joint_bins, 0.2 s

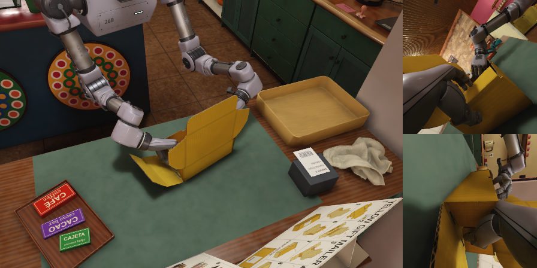R joints 5 -9 105 38 -70 -106, 545 -102 19, 72 8 -69, 0 99 11, 0, tips 13 38 124, 21 52 125, 5 51 125, -11 50 121, -29 51 109. L joints 19 6 95 74 -86 -76, 536 95 76, 26 -52 -81, -1 84 -54, 61, tips 14 -9 125, 24 -85 125, 5 -85 125, -14 -82 122, -35 -82 110. Torso joints 492. Base. Camera 1093 -499 888, -51 47 -72, 63 77 5

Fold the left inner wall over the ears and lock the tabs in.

128 128 128 128 128 128 0 128 128 128 128 128 128 128 128 128 128 128 128 128 128 128 130 124 128 115 122 127 114 128 128 128 128 128 128 128 128 128 128 129 128 128 129 128 128 128 128 128
